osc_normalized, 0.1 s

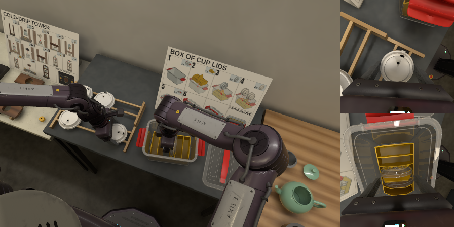R 477 -30 80, 0 0 -100, -97 -24 0, 98. L 447 193 37, 12 -27 -96, -91 -42 0, 92. Base. Camera 150 -119 944, 46 13 -88, 37 -93 6

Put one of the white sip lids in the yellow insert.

[-0.001, -0.001, -0.025, 0.000, 0.000, 0.000, -0.77, -0.002, -0.001, 0.039, 0.000, 0.000, 0.000, -0.64, 0.000, 0.000, 0.000]
